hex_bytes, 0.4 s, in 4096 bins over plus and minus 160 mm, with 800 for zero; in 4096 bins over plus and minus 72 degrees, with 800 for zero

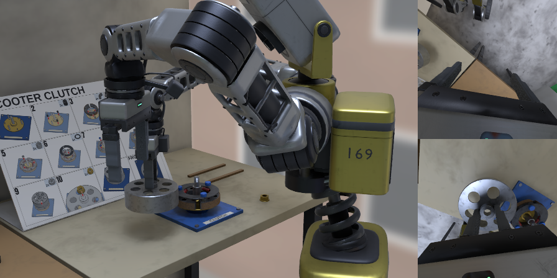R -145 485 1319, 0 100 0, 10 0 100, 32. L -142 322 964, 0 100 0, -27 0 -96, 110. Base. Camera 618, 0 28 96, 100 1 0

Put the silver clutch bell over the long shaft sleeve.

5D7AA54887F7803708FEE800800800800800800000800800800
